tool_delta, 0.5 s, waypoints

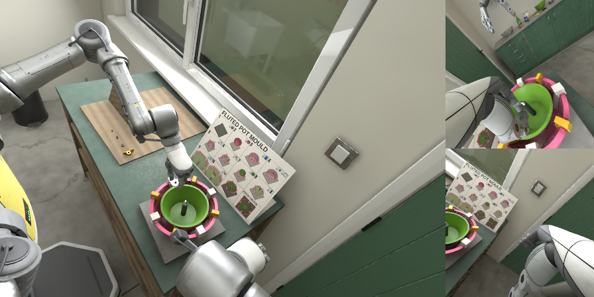R 136 534 171, 0 100 0, 79 0 62, 104, tips 9 -10 133, 25 112 135, 6 113 135, -11 113 131. L -16 687 488, 1 100 -2, -69 2 72, 15, tips 15 -27 134, 17 -68 135, 7 -49 67, -11 -46 60. Base. Camera 867, 15 70 70, 98 -22 0

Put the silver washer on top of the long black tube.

R500500500500500500500m500500500 L500437517501499501485t500488497i502512496m500500500r500500500
